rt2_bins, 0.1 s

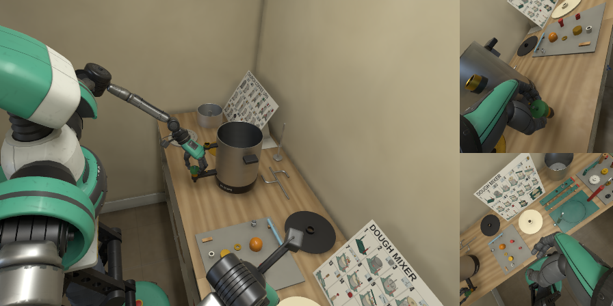R 377 -339 467, 5 79 -61, 48 -56 -68, 30, tips 15 24 125, 24 69 125, 6 69 125, -10 40 66, -22 39 60. L 418 354 117, -1 1 -100, -78 63 1, 33, tips 16 -22 124, 24 -70 125, 6 -70 125, -10 -43 56, -22 -42 51. Base. Camera 215 -615 1034, 27 72 -64, 95 -30 6

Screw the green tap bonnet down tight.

0 128 128 128 128 128 128 176 128 128 128 128 128 128 128 128 128 128 128 128 128 128 128 128 128 128 127 127 113 208 128 128 128 128 128 128 128 128 128 128 128 128 128 128 128 128 128 128
